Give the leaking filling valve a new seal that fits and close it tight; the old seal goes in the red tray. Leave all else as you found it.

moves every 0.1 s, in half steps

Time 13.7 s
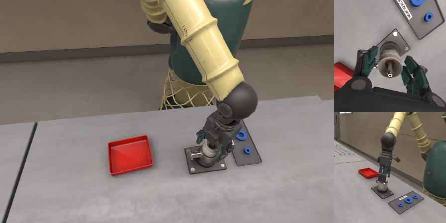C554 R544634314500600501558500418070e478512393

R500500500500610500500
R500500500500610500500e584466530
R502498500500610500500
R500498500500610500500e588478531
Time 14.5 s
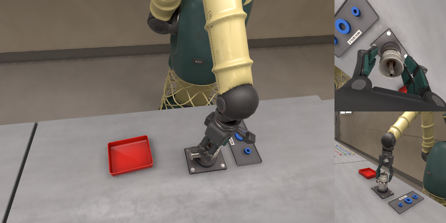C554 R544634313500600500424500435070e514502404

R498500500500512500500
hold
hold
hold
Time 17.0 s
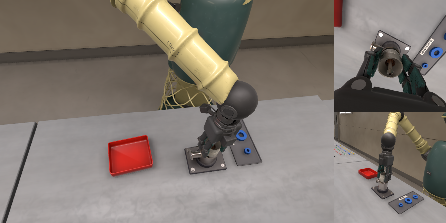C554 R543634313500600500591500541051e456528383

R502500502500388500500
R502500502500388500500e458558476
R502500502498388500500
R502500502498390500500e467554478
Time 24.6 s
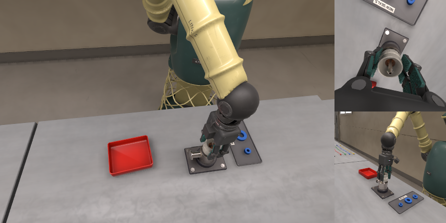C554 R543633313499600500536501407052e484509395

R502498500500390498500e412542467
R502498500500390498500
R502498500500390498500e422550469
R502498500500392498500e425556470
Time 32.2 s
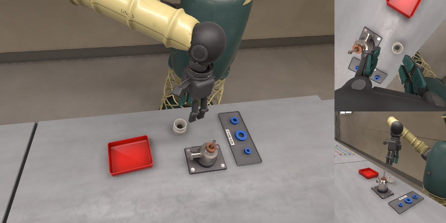C554 R527614336500600500464500593060e421542397

R572482404500566500500e597464446
R572496404500562500500e599476443
R561512418498550500500e582490451
R545536440498536498500
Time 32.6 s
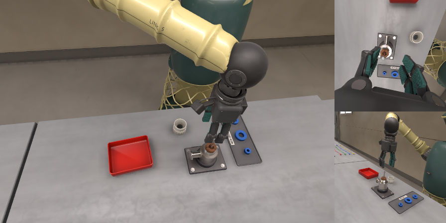C554 R541614317499600501506499600060e441536385

R526560466498520498500
R509576486498508498500
R502574498e500526480
R500562500e496526482
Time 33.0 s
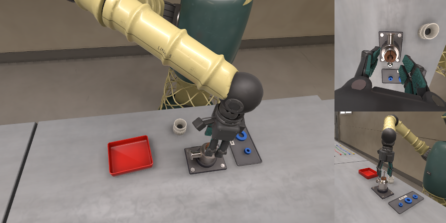C554 R544629314500600500512500599060e446540379

R500540500500500500500e498516488
R500516502
hold
hold
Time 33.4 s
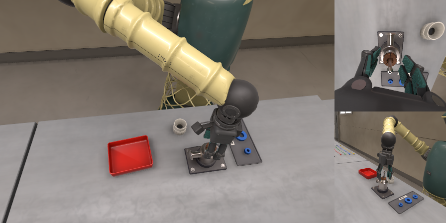C554 R544633314500600500512500599060e446542378

hold
R500502500500500500460
R500502500500500500460
R500500500500500500460
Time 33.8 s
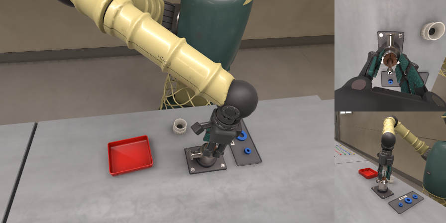C554 R543633314500600500512500599031e445542378

R500496500500500500460
R500478500
R500456500
R500440502e497482515
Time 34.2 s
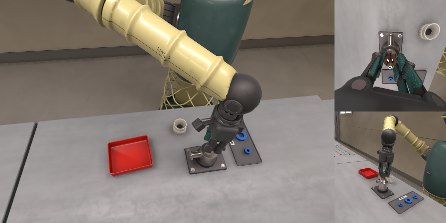C554 R543627314500600500512500599030e446540379

R500436502e497482515
R500442500e501482514
R500454500
R502474500
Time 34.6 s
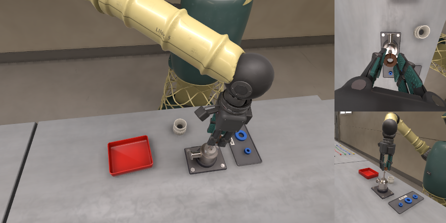C554 R543615314500600500512500599030e445537382

R500490500
hold
hold
R478500500500510500500
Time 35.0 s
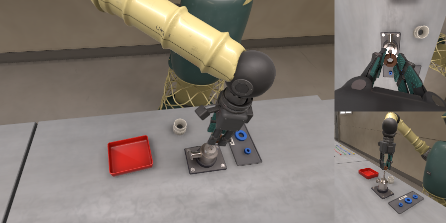C554 R543615314500600500513500599030e445536383

R449500500500522500500
R415502503500538500500e447496539
R393506503500548500500e434498548
R382516503500554500500e429498555
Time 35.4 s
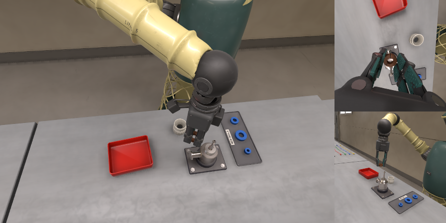C554 R524616314500600500541500591030e435535391

R378526504500558500500e434500556
R380540504500560500500e439504551
R386550502502560500500e446508544
R393562503502558502500e452514536
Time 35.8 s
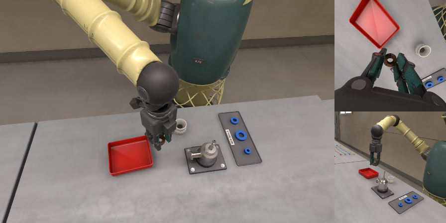C554 R498625315501600500577499564030e421536402

R398568502500556502500e458518533
R403568503500554502500e461516530
R411560504500548500500e464516526
R431548502500538500500e473514518
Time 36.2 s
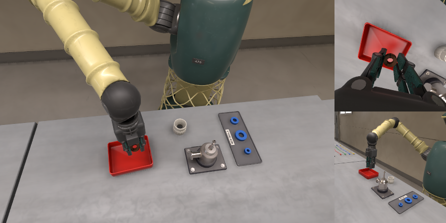C554 R478639316501600500595499531030e413540409

R455532501500526502500e484510511
R480514500498512502500
hold
R500498500500500500500
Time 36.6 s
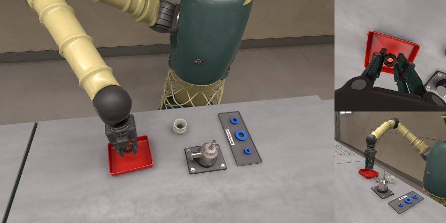C554 R473642316500600500597500523030e410542410

R502500500
R502504500
R502516500
R500532500
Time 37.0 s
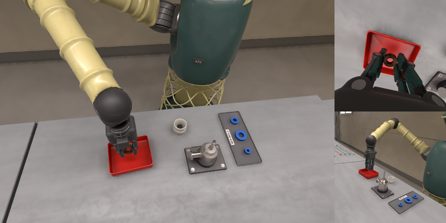C554 R474645316500600500597500523030e410542410

R500544500
R502550502
R502544502e499518484
R502534500e498516488
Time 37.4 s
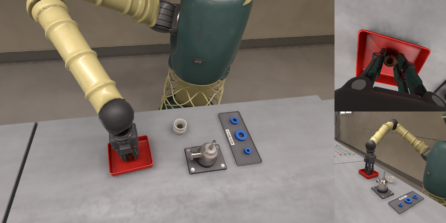C554 R474655316500600500597500523030e410545406

R500518500e498510492
R500506502
hold
hold
R500502500500500500517
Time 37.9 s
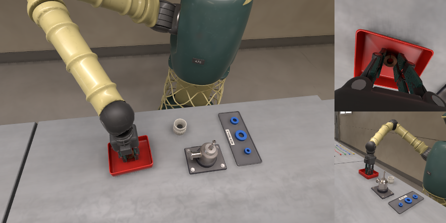C554 R474656316500600500597500523030e410546405

hold
hold
hold
R502494500
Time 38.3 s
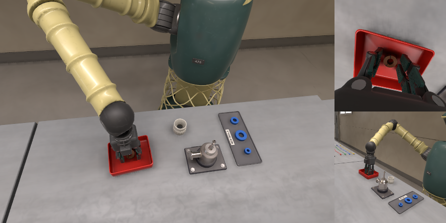C554 R473656316500600500597500523047e410546405

R502478500
R502454500
R504426501e501476524
R511408506500496500500e502472528
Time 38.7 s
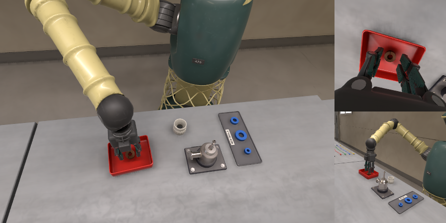C554 R474647316500600500597500523047e411543409

R536410515500486500500e511466522
R562422524500476500500e520466510
R586434532502470502500e526470499
R595442536500464502500e531472494
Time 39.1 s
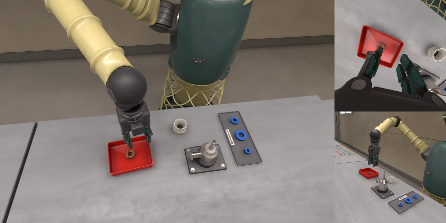C554 R486630320500600500593500537047e414536412

R600446539500462500500e535472489
R602446541502462500500e536472489
R602446539502462500500e540472486
R602448539500462500500e540476484
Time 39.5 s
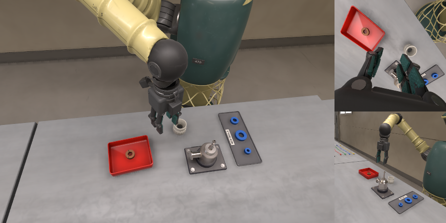C554 R507618329499600500578501562047e422529409

R602452539500462498500e541478480
R604460540502460498500e546480476
R608478541502458500500e551486467
R611500543500458500500e555494458
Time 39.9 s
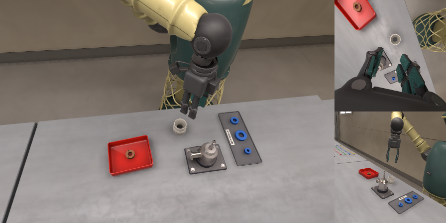C554 R530610337499600500557500582047e432525404

R606526540500458500500e555502450
R602546539502458498500e560510441
R597562536502460498500e561516439
R595570534500462498500e565522436
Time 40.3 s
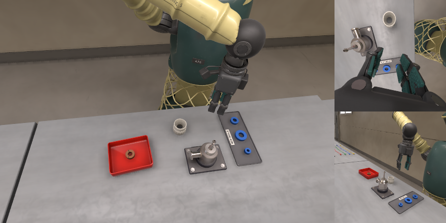C554 R552618346499600500529500596047e445525392

R593572534500462498500e569526437
R589572535500462498500e573528438
R584568534500464498500e572528443
R577560529500468498500e569528449
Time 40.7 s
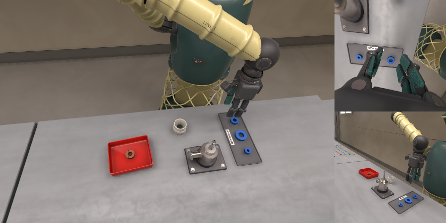C554 R571633353499600500501500600047e461531379

R560548523500476498500e556524462
R540532514500484498500e536518476
R518516507
hold
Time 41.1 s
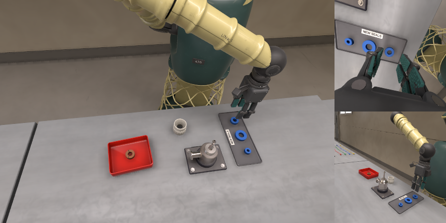C554 R580641357500600500488500599047e470534373

R502500500500500500500
hold
R500502500
R498518498
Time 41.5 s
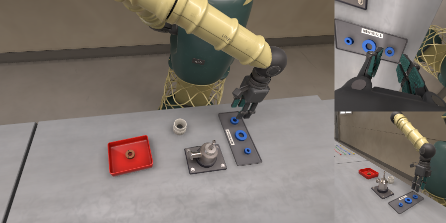C554 R580641357500600500488500599047e470534373

R497536496
R499552496e510524480
R501558496
R500552498
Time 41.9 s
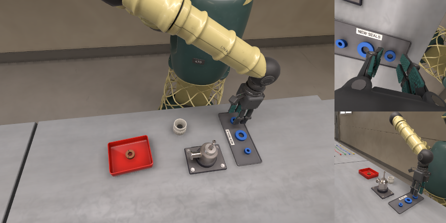C554 R580651356500600500488500599047e472538370

R500538500
R500518500
R500506500
hold
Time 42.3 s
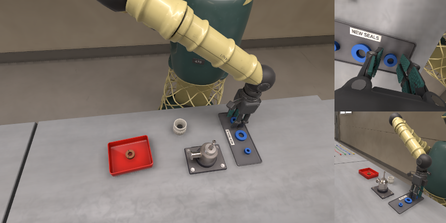C554 R580656355500600500488500599047e474540368

R500500502500500500460
R500500500500500500460
R500500500500500500460
R500498500500500500470
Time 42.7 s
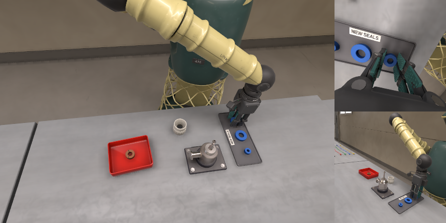C554 R580656356500600500488500599030e474540368

hold
hold
R500492500
R500478500e489496504
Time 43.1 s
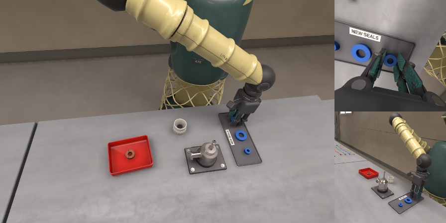C554 R580655356500600500488500599030e474539368

R500460500e484490511
R500448500e483482518
R500448500e485480517
R500458502e490484512
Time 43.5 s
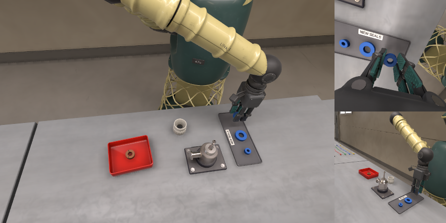C554 R580646356500600500488500599030e471536372

R500474500
hold
hold
hold
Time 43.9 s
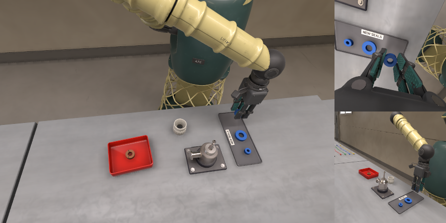C554 R580642356500600500488500599030e470535373

R489484486500494500500
R473466469500488500500
R455448450500482500500e443510511
R444434436500476500500e433516513
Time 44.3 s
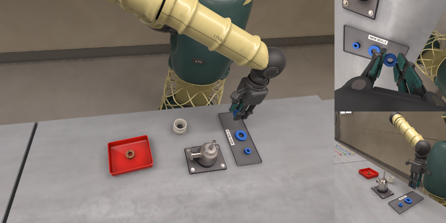C554 R574636349500600500480500598030e463536374

R438424427500472500500e434514517
R436422423498470502500e442514516
R433430420498470502500e447518513
R428444415500470502500e453522507
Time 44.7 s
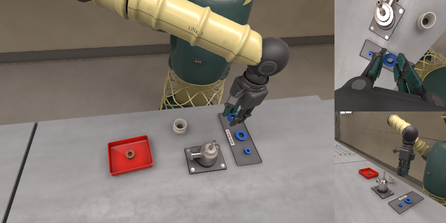C554 R560619333500600500459500591030e449540378

R425470413500470502500e457530500
R430492416498472502500e464534495
R446504433498480502500e476528495
R462506455498486500500e485520497
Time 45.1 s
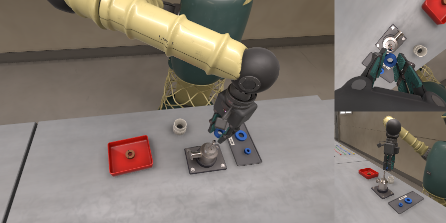C554 R546616316500600501442499582030e441547377

R484504479e494508499
R497502495e500502498
R502500500
hold
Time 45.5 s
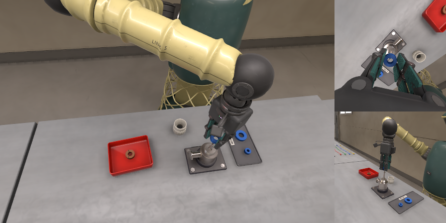C554 R543616313500600500440500580030e440548377

R500502500
R502514500
R504530501
R502540502
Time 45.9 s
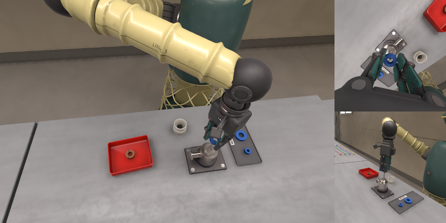C554 R544619313500600500440500580030e440549376

R500542500e498520490
R500544500e498522488
R500546500e500520488
R502540500e500516490
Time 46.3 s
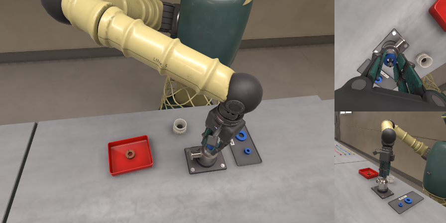C554 R544629313500600500440500580030e440553374

R502530502e500514492
R502516502
hold
hold
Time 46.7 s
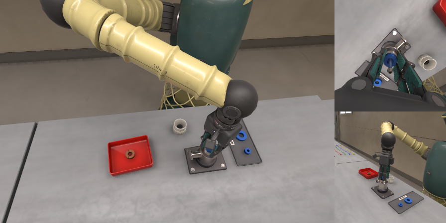C554 R544633313500600500440500580030e440554373

R500502500500498500518
hold
R502502500500500500500
hold
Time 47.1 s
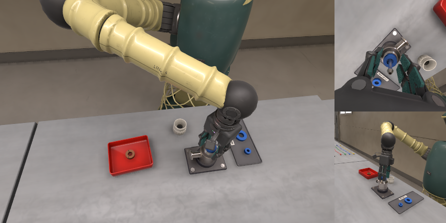C554 R544633313500600500440500580048e440555373

R500486500500498500500
R500466500500496500500
R500440502500492500500e500480512
R500418502500488500500e501474516
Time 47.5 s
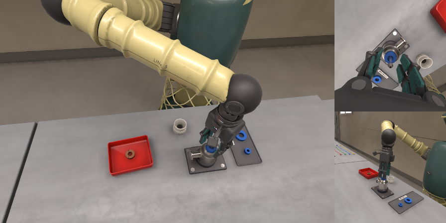C554 R544626314500600500437500578048e440552375

R493418507500488500528e496472519
R484436522500488502500e482478524
R466468546500486502500e462490532
R450496567500486500500e438498545
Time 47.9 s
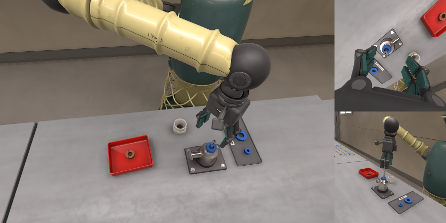C554 R540613318500600500430500571076e436548380

R435510584500484500500e421506555
R429518594500482500500e414514560
R436534588502480500500e419524555
R446558574502478502500e433536540
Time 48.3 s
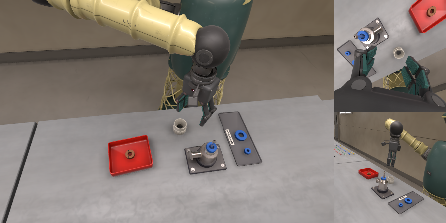C554 R526617337500600499421501561076e418550393

R462582553502480502500e451544518
R479596527502482502500e471548496
R494588509502484500500e487544484
R498566502500488500500e493532487
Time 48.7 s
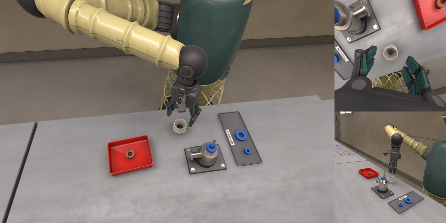C554 R521636344500600500413500549076e411560394

R500538502500494500500e498520490
R500514502
hold
hold
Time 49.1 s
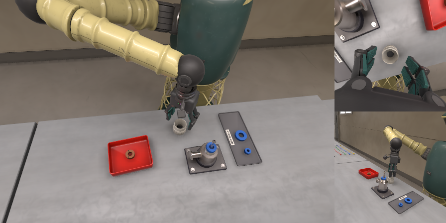C554 R520641345500600500412500547076e411563393

hold
R502500500
hold
R502500500
R502500500
hold
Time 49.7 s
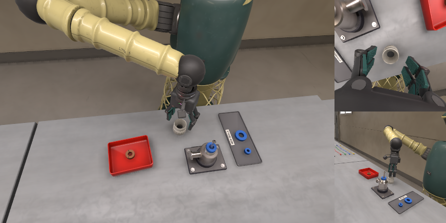C554 R521641345500600500412500547076e411562392

hold
R502516500
R502536500
R500552500
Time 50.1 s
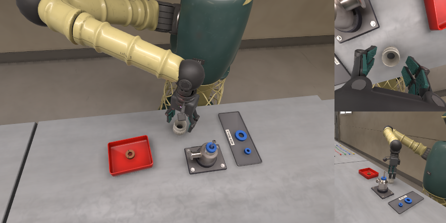C554 R521646344500600500412500547076e411564391

R500558500e501526485
R502550502e501528485
R502538500e502522487
R500518500
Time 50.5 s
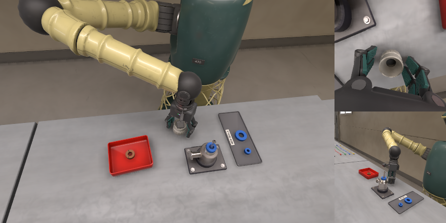C554 R521655344500600500412500547076e411569388

hold
hold
R502500500500500500460
R502500500500500500460
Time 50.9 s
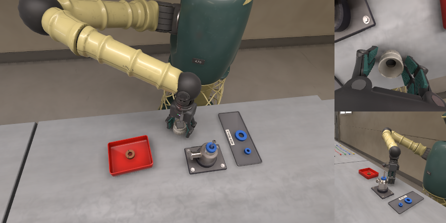C554 R521656344500600500412500547063e411569388

R500500500500500500460
R500500502500500500460
R500496500500500500490
R502480500500500500490
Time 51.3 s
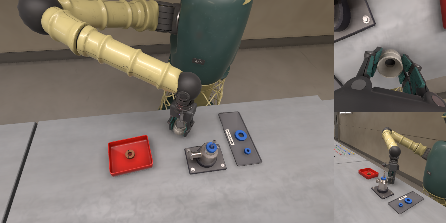C554 R521655344500600500412500547052e411569388

R502460500500500500490
R500440502e497474517
R500430502e500470518
R500438500e501474514
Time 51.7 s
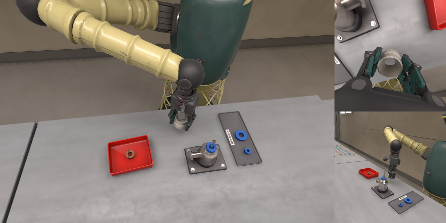C554 R521642345500600500412500547052e411563392

R500456500e502482510
R500478500e501490506
Re502496502
hold
R502500500
